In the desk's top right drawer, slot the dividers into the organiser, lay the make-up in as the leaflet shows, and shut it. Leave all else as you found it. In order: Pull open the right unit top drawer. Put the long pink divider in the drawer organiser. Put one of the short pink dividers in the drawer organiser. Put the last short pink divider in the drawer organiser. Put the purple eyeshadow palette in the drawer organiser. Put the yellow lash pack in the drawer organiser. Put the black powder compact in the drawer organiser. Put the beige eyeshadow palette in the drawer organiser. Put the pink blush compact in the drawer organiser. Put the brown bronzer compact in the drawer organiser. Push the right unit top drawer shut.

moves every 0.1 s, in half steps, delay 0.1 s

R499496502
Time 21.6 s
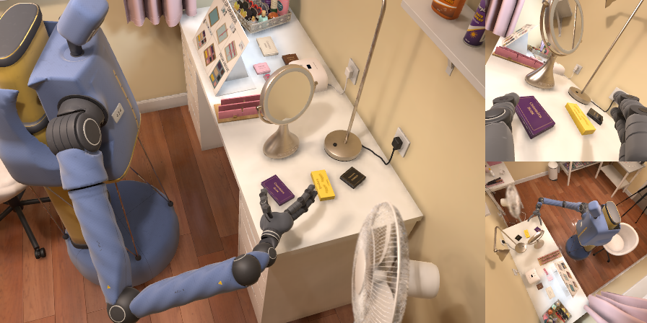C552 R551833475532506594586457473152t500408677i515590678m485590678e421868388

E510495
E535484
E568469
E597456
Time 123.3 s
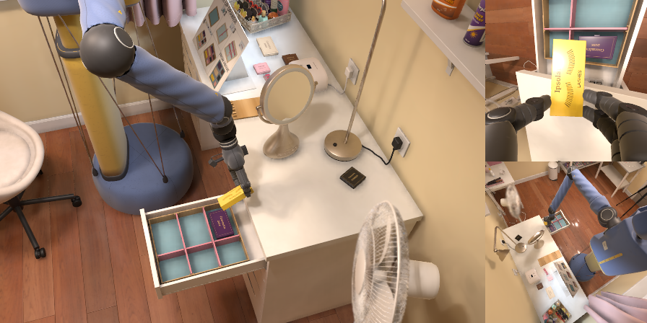C552 R513836484530592473468537587047t500465676i515536678m485536678e433672459

R411516490487452522500
R411518488490452524500
R407520487494452525500
R409520488498452527500
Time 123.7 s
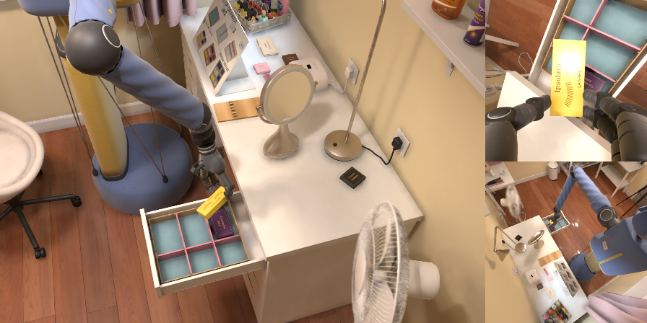C552 R493841481524593474433536565047t500465676i515536678m485536678e426668458

R409520486502452528500
R406520485508452527500
R408518482512454526500
R408518480519456527500
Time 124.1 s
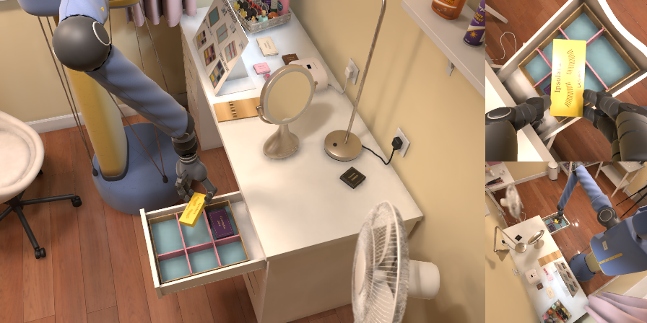C552 R473846478513598483408518536047t500465676i515536678m485536678e420665457

R410518482523456527500
R414522481524456524500
R422528482526456520500
R437536486523454515500
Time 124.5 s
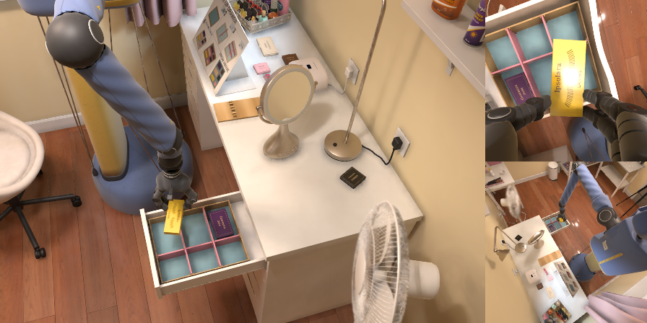C552 R454852474497600501400497504047t500465676i515536678m485536678e418663456

R450544490520454511500
R471542495515460508500
R485534496509470503500
R494518501502484500500
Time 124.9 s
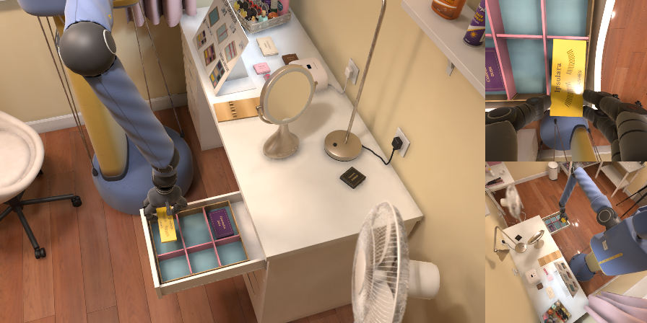C552 R445861472488599512405492471047t500465676i515536678m485536678e423669457

R496504503500494500500
hold
hold
R500516500
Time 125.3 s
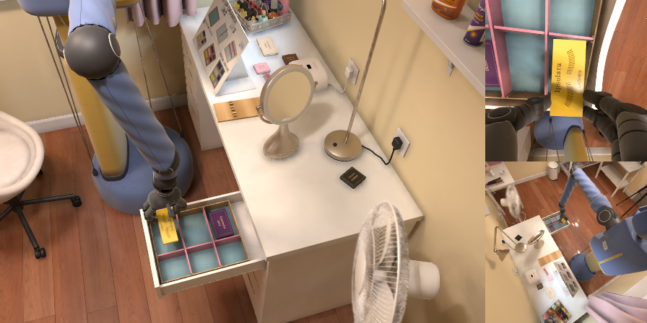C552 R444863472487598512406492466047t500465676i515536678m485536678e425671458

R502534500
R504544499e545546513
R504546499e545546515
R506544499498500498500
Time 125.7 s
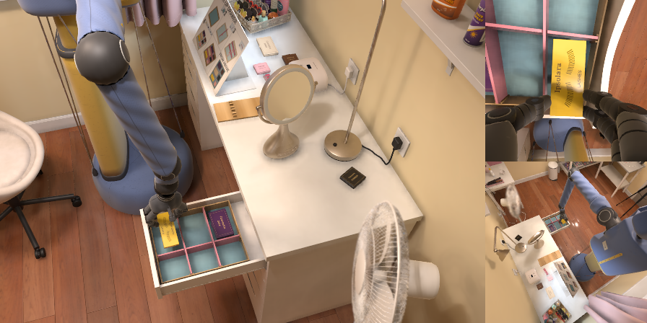C552 R445870471487598512406492467047t500465676i515536678m485536678e429676459

R498534500
R496522501
R498514500
R500506502
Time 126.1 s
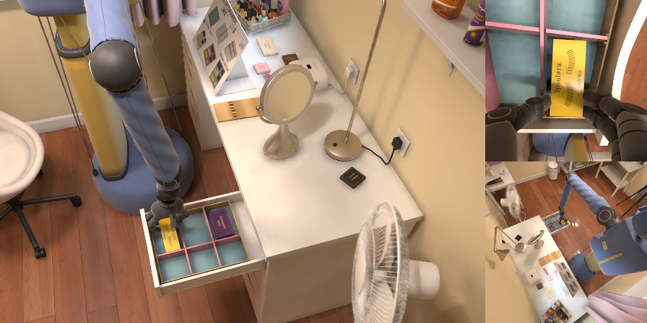C552 R445878471487598512406492467047t500465676i515536678m485536678e435683461

hold
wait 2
Rt500510498i500490498m500490498
R498498502t500499500i500499500m500499500
Rt500499500i500502500m500501500
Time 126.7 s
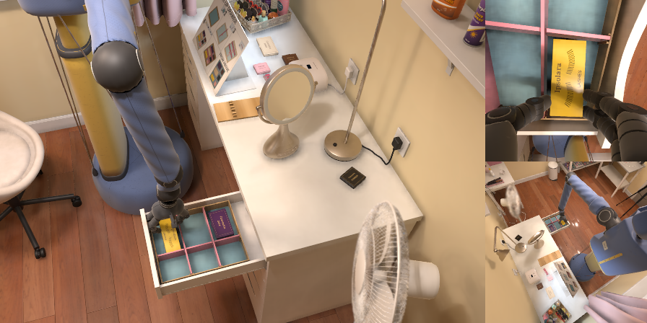C552 R445879471488599512406492467048t500465676i515536678m485536678e436684462

Rt500498500i500503500m500503500
Rt500497500i500503500m500504500
Ri500502500
Rt500497500i500502500
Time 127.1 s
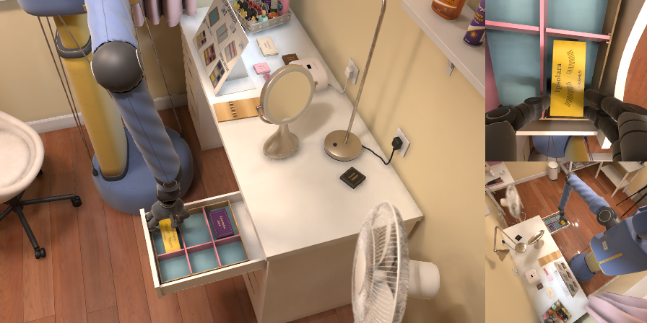C552 R445879471488599512406492467053t500463676i515539678m485539678e436684462

Rt500496500i500501500m500499500
Rm500499500
Rt500496500
hold
Rt500495501
hold
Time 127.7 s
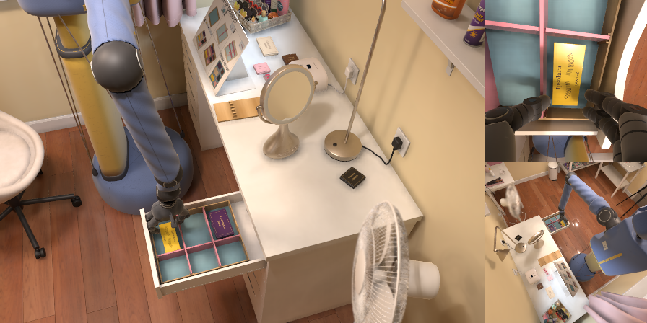C552 R445879471488599512406492467055t500462675i515540678m485540678e436684462

R502484502500502498500t500485501i500507500m500508500
R509462505497508494500t500473500i500516500m500516500
R526442508490514489500t500481500
R553434512481518483500t500493500m500510500
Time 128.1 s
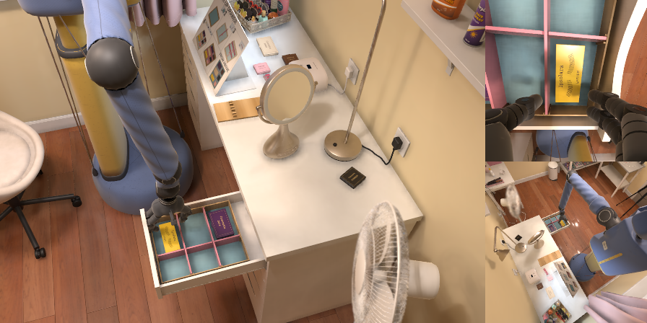C552 R447874472491599510405494471084t500443676i515550678m485550678e433681460

R574440517474520480500
R586452519472518478500t500503501
R596460519472518476500
R598464519474518476500t500501500
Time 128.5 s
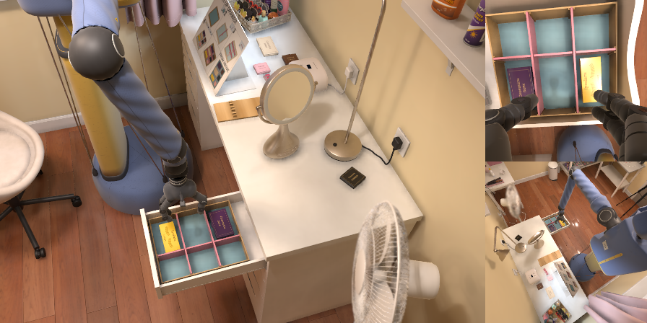C552 R465862474506599492401505484092t500441677i515556678m485556678e427673458

R594464519478518475500
R594464519480518477500
R596462519484518476500
R597460521490518477500
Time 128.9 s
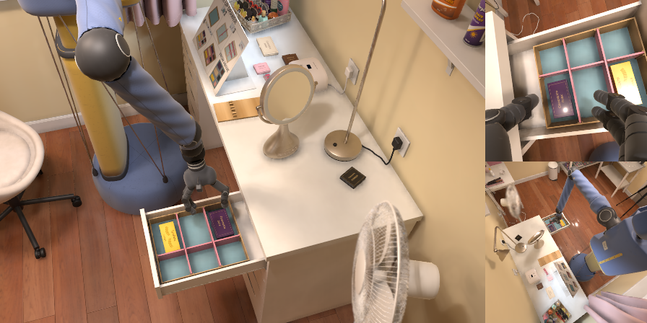C552 R486854478521595475402520497091t500442676i515556678m485556678e430674459

R598460519497520478500
R594462517501520480500e528508508
R598462519503520481500
R598462519507520483500
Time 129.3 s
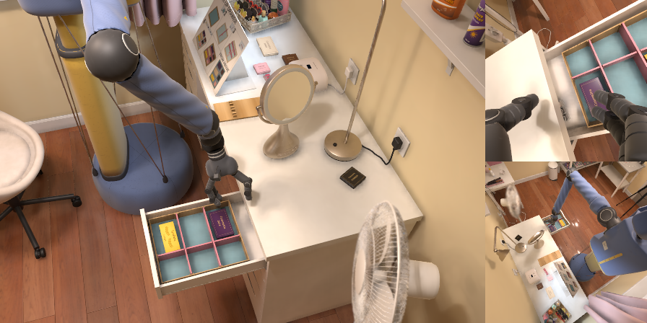C552 R508846481531590469407535511091t500442676i515556678m485556678e434675460

R596464519512520484500
R598466519514520486500
R599470523514520488500
R599472523517518489500
